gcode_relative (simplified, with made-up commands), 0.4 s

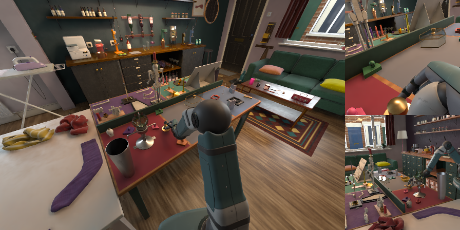R 664 116 848, 47 60 -64, 79 -62 0, 16, tips 14 24 124, 15 66 125, 7 45 63. Camera 26 161 1455, 78 -11 -62, -14 -99 0

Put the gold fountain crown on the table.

G91 G1 X0.1 Y0.5 Z-17.4 A-0.1 B0.0 C-0.1 S0.9
